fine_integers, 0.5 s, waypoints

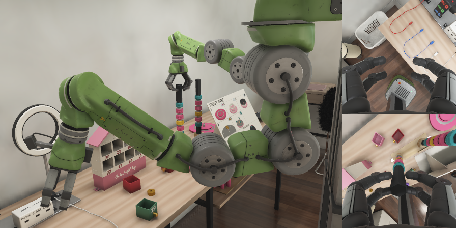R 591 -554 342, 0 0 -100, -70 -72 0, 24, tips 18 -20 131, 18 20 131, -18 20 131, -18 -20 130. L 517 399 308, 29 19 -94, 54 -84 0, 52, tips 18 34 133, 18 -33 133, -18 -34 133, -18 34 133. Base. Camera 40 833 674, 38 -88 -29, -92 -39 -4
59091,-55388,34228,-29072,11836,50,2407,1816,-2019,13096,1842,1989,13076,-1842,1964,13104,-1842,-2003,13048,51687,39868,30830,-28774,-8492,-5074,5172,1842,3441,13315,1842,-3332,13269,-1842,-3383,13301,-1842,3396,13329,0,0,0

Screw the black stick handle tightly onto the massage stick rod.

59091,-55388,34261,-29035,11927,61,938,1816,-1319,13096,1842,1179,13079,-1842,1020,13109,-1842,-1200,13049,51681,39877,30833,-28777,-8495,-5075,5186,1842,3431,13316,1842,-3316,13274,-1842,-3360,13255,-1842,3464,13328,8,-8,0
